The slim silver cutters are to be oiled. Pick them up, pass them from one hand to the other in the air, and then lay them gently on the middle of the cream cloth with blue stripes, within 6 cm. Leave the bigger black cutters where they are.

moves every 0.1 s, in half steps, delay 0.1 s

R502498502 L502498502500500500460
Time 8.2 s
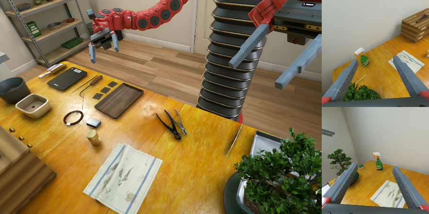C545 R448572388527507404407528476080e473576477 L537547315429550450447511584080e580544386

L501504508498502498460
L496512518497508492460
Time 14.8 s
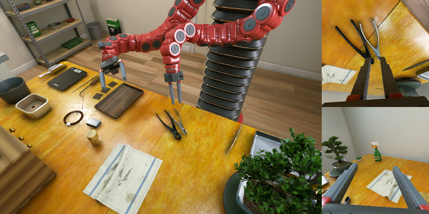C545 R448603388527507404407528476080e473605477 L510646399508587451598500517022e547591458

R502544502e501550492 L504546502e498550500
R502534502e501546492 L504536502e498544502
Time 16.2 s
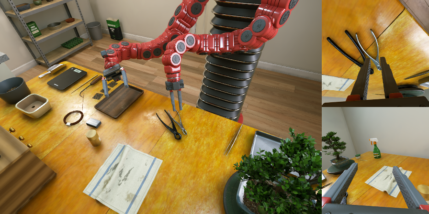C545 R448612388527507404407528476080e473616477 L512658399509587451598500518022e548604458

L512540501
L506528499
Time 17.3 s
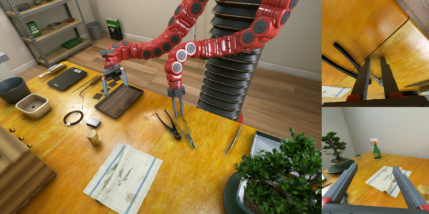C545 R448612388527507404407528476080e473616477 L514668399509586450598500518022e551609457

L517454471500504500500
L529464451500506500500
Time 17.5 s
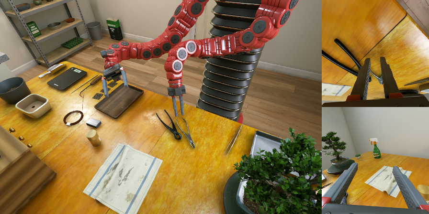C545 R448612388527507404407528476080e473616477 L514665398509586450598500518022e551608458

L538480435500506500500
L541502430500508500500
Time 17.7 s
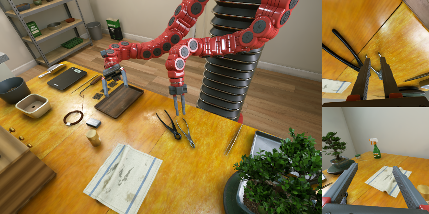C545 R448612388527507404407528476080e473616477 L516661394508586450599500516022e551607457

L536518437498508500500
L524528456
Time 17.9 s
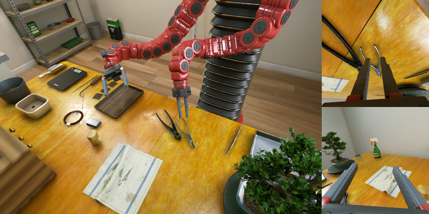C545 R448612388527507404407528476080e473616477 L519661388507587451599500514022e552607454

L514532477
L505528490
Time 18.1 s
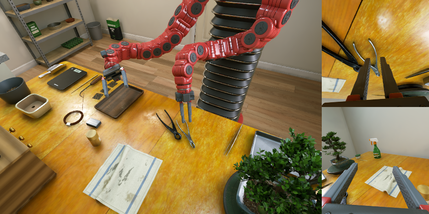C545 R448612388527507404407528476080e473616477 L522664383506586450599500512022e554610452

L502522498
L502512498
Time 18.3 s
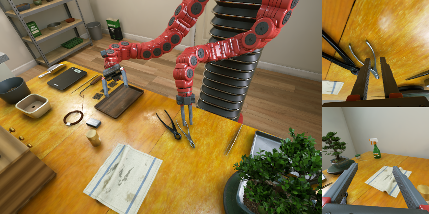C545 R448612388527507404407528476080e473616477 L522666382506586450599500511022e554611451

hold
hold
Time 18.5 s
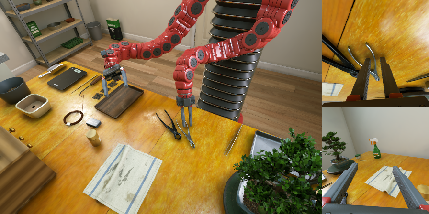C545 R448612388527507404407528476080e473616477 L522668382506586450599500512022e555612450

hold
L502500500500500500478
hold
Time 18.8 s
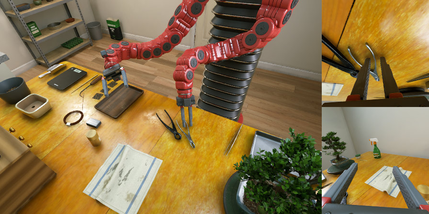C545 R448612388527507404407528476080e473616477 L522668382506586450599500512022e555612450

hold
hold
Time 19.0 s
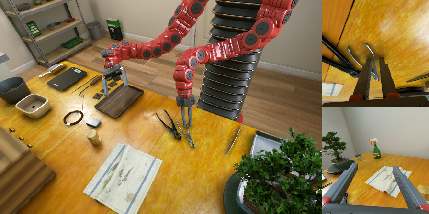C545 R448612388527507404407528476080e473616477 L522668382506586450599500512009e555612450

hold
hold
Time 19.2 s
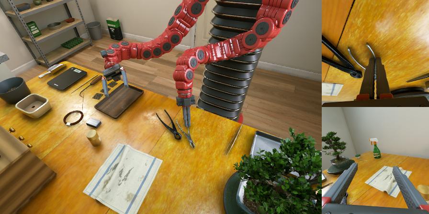C545 R448612388527507404407528476080e473616477 L522668382506586450599500512003e555612450

L502498500
L502486500
L502470500e492478503
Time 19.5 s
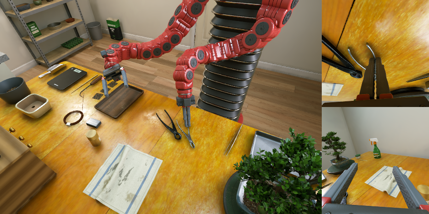C545 R448612388527507404407528476080e473616477 L522668382506586450599500512003e555612450

L500442496500504500500e487464505
L499424494500510498500
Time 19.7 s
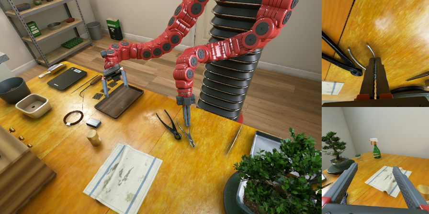C545 R448612388527507404407528476080e473616477 L522665382506586450599500511003e554611451

R504498502 L497422486500522496500
L494434479501534492500
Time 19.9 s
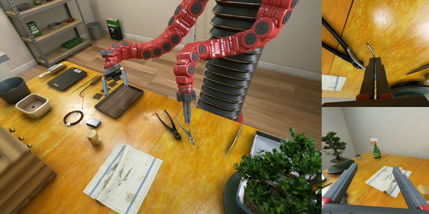C545 R448612388527507404407528476080e473615477 L522658381504586450600500508003e553607451

L495452473501540490500
L495464471501542490500
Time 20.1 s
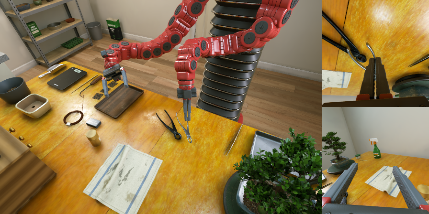C545 R448612388527507404407528476080e473616477 L521653379500587450600498497003e552604451

L495474471501544490500
L495480473501544490500
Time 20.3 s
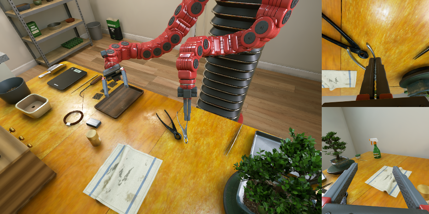C545 R448612388527507404407528476080e473616477 L520650377497587451599494484003e552602449

L493484473501544492500
L493486473501544492500
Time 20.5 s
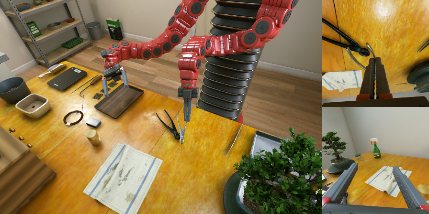C545 R448612388527507404407528476080e473616477 L520649374493587452595491470003e552601447

L495488471501544492500
L495488473501544492500
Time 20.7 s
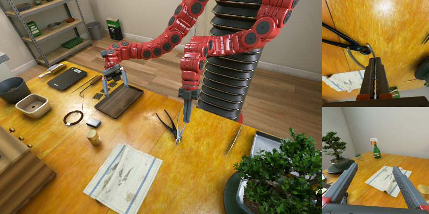C545 R448612388527507404407528476080e473616477 L519648372489588454590489458003e552600445

L495488473501544492500
R504496500500500500460 L495488473501544492500
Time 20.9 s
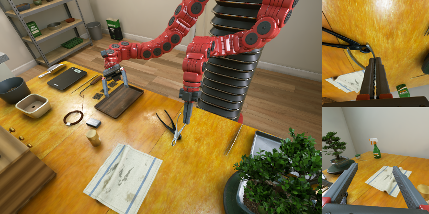C545 R448612388527507404407528476080e473616477 L518647369485589456583487446003e552599442

R508498497500498502460 L495490473501544492500
R515502493499494506460 L495490473501544490500
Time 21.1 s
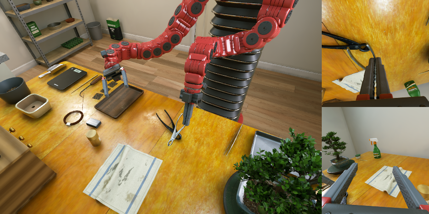C545 R448612388527507404407528476076e473616477 L517646367482589459575485435003e552598439

R525504486499488510460 L495490473503544490500
R534508481499484512460 L494488475503544492500
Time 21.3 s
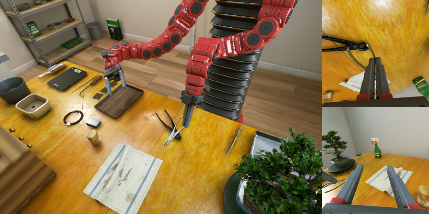C545 R449612387528507404407526474047e473615476 L517646365479590462565483426003e552598435

R544510476499480514500 L495488473503544492500
R551512473498476518500 L496488476501544492500
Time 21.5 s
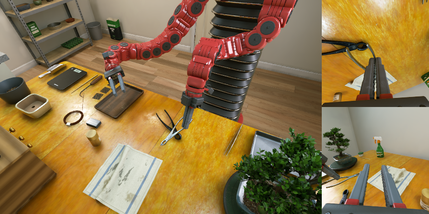C545 R452614385533508406408523470019e473615475 L516645362477591466554483417003e552597430

R555512471498474520500 L498490476501542492500
R555514471498474520500 L496490478503544492500
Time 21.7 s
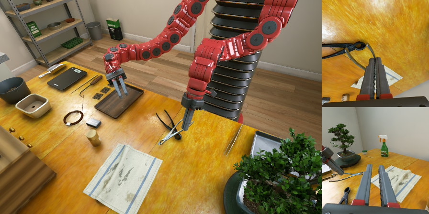C545 R457615383539509409409518463015e472614472 L515644360475592469541482411003e552596425

R557516471498474520500 L494488475503544492500
R557518471498474520500 L495486473503544492500
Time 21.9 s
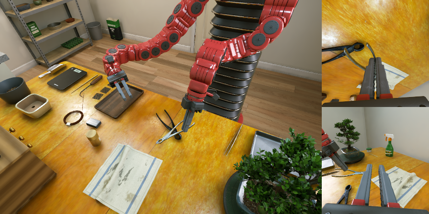C545 R461616380546511412411512455015e471612469 L514644358474593474529481406003e553595420

R555516469500474520500 L497488474503544492500
R555516471500474520500 L498490476503544492500
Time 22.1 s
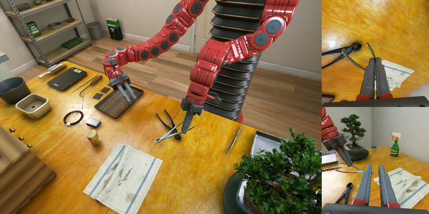C545 R466618377552514416415507448015e470611466 L514643355473594478515481403003e553593414

R555516471500474520500 L498488476501544492500
R555516471498474520500 L498488474501542494500
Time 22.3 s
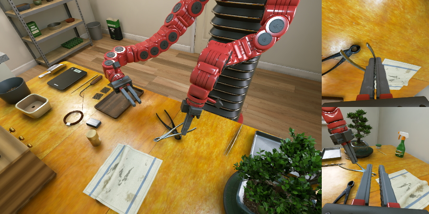C545 R471620375558517420419502442015e469609462 L513642353473595482501482402003e555592408

R555516469498474522500 L498490476501544492500
R555516471498474522500 L498488474503544492500
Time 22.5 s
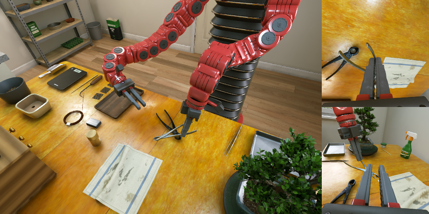C545 R475622372563520425424497436015e469607458 L513642351474595486488482402003e556590403

R557518469498474520500 L498488476503544492500
R559520470498474520500 L498488476503544492500e535452411
